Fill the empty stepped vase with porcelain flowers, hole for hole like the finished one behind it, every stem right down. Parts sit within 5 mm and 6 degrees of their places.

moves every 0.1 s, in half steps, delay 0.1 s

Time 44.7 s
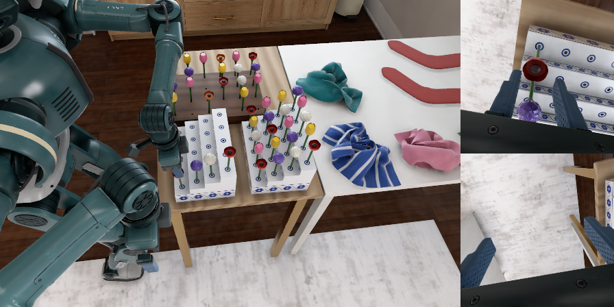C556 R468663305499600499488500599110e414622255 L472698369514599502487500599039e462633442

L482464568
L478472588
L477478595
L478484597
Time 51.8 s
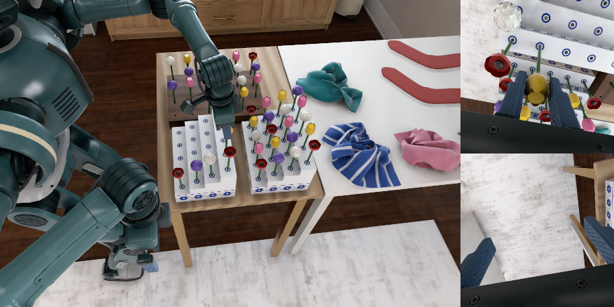C556 R468663305499600499488500599110e414621255 L505680386514599502487500599027e462624451

L503512501
L501510502
L500510500
L500512500
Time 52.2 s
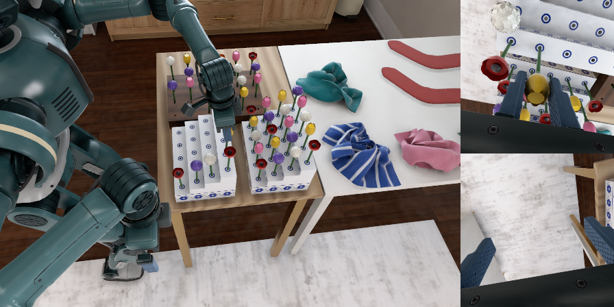C556 R468663305499600499488501599110e414621255 L505683386513599502487500599027e462625451

L500512500
L500512500
L502512499
L503510501500500500510
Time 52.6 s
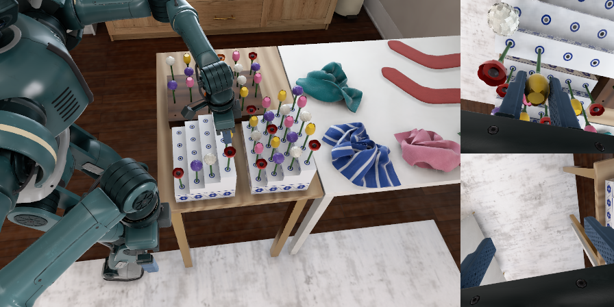C556 R468663305499600499488501599110e414621255 L505685386513599502487500599027e462627451

L501506502502500499507
L500500500500500500500
hold
hold
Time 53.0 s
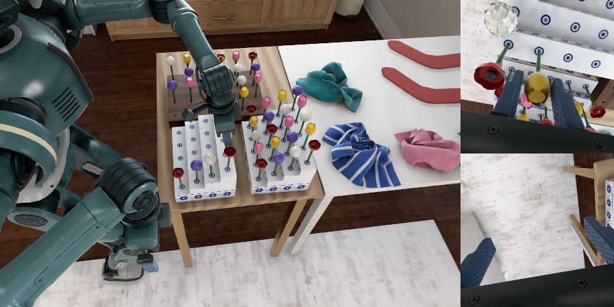C556 R468663305499600499488501599110e414621255 L505686386513599502487500599034e462627451

hold
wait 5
L500468500
L498440501500500500510
L490432512
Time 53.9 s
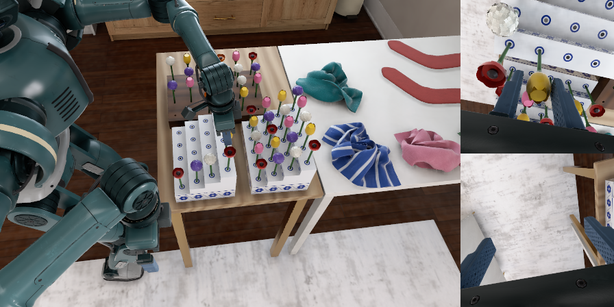C556 R468663305499600499488501599110e414622255 L505684386513599502487500599034e462626451

L481444528
L465466554
L449494579
L440514588
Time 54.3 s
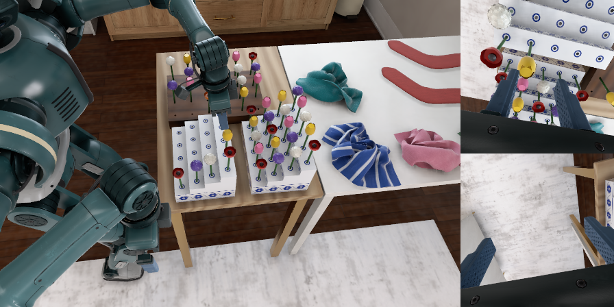C556 R468663305499600499488500599110e414622255 L500672392513599502487500599044e460620459

L438524589
L440532588
L440534588
L438536589
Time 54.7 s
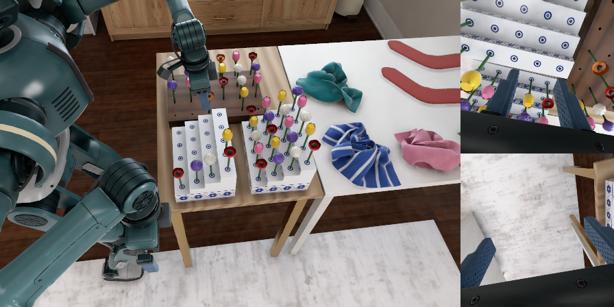C556 R468663305499600500488500599110e414622255 L488676411514599501487501599044e452622480

L440534588
L440534588502500499500e431516579
L441534585e423510574
L439532586
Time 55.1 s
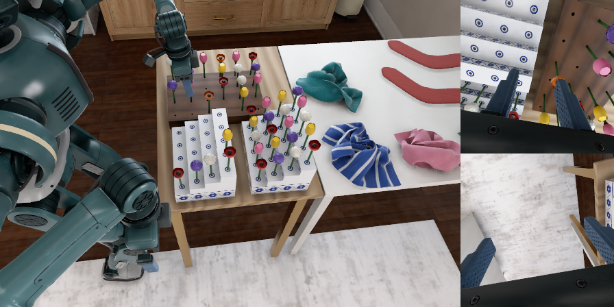C556 R468663305499600500488500599110e414622255 L474683430514599501487500599044e439626499

L439532586
L446534578
L455532564
L470528543
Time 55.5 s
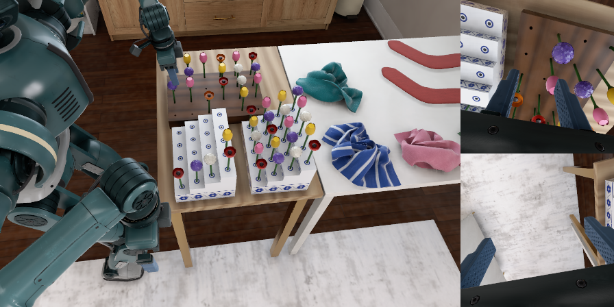C556 R468663305499600499488500599110e414622255 L461691448514599501487501599044e418630514

L484526522
L496516509
hold
hold
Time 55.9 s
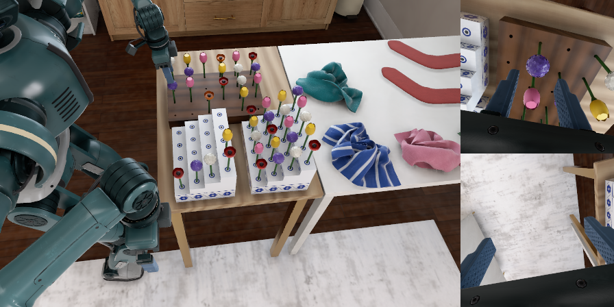C556 R468663305499600499488500599110e414622255 L457696455514599501487500599044e410633517

hold
L500526500500498500500
L500550500
L500556500
L500544500
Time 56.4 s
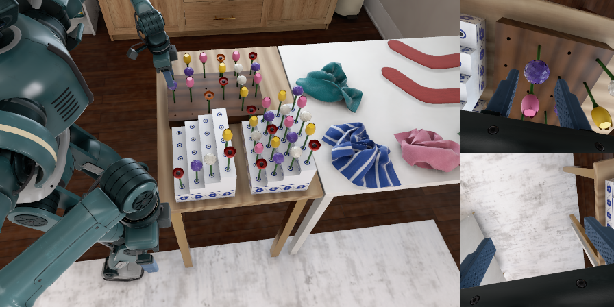C556 R468663305499600499488501599110e414622255 L457701455514599502486500599044e411635517

L499526498
L500508500
hold
L500500500500500500479
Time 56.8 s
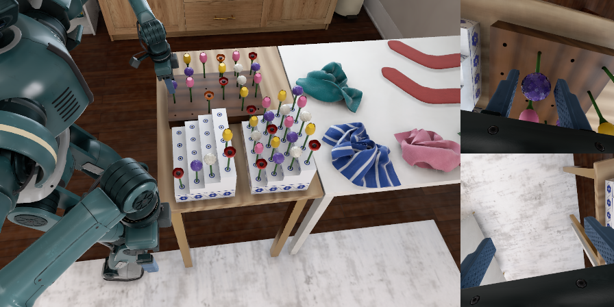C556 R468663305499600499488501599110e414622255 L457708455514599502486500599044e412637517

hold
hold
hold
hold
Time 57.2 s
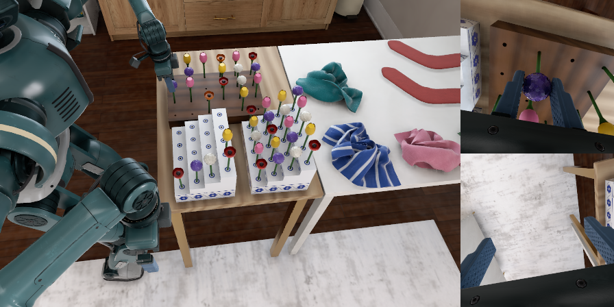C556 R468663305499600499488501599110e414622255 L457708455514599502486500599032e412637517

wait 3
L500484500
L500468500
L500460500
L500460500e498480501
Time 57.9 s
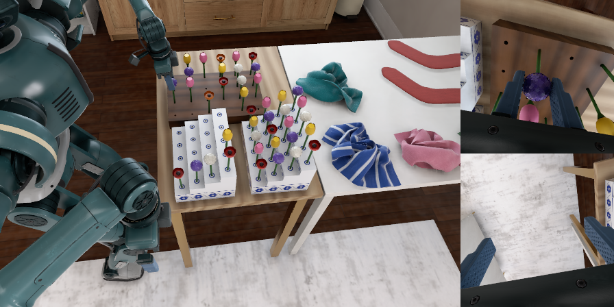C556 R468663305499600499488501599110e414622255 L457704455514599502486500599031e411636517

L500460500
L501458497
L508456485
L516452467
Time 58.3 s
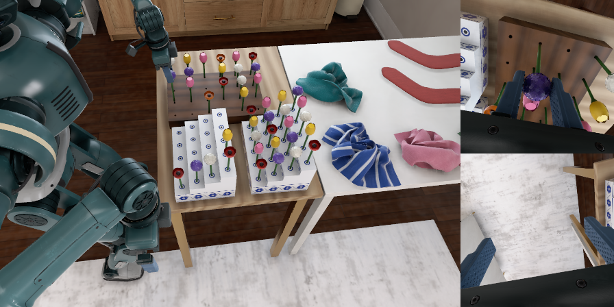C556 R468663305499600499488500599110e414621255 L457695454514599502486500599031e410632517

L530456437
L541462413e600468445
L545468404e606470427
L547472403e595476423
